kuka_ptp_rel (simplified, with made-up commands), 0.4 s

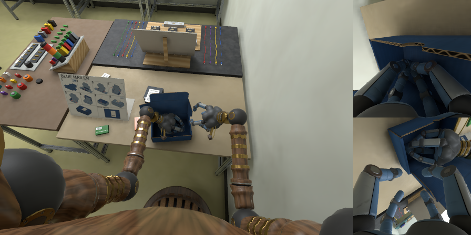R joints -16 -3 10 107 34 -77 -37, 605 -37 170, 35 57 -74, 60 47 65, 74, tips 0 -47 179, 47 0 179, 0 47 179, -47 0 179. L joints -29 5 34 77 43 -81 -50, 585 59 20, 11 -70 -71, -76 40 -51, 0, tips 0 5 177, 10 -1 181, 3 -11 181, -7 -4 179. Torso joints 572. Base. Camera 98 10 1020, 49 8 -87, 16 -99 0

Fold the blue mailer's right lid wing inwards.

R: PTP_REL {A1 -2.92, A2 0.99, A3 -3.79, A4 -1.38, A5 -3.34, A6 3.30, A7 5.26}
R: GRIP(74.6)
L: PTP_REL {A1 0.03, A2 0.08, A3 0.02, A4 -0.08, A5 -0.05, A6 -0.04, A7 -0.02}
L: SET_middle({middle_x -0.4, middle_y 0.4, middle_z -0.9})
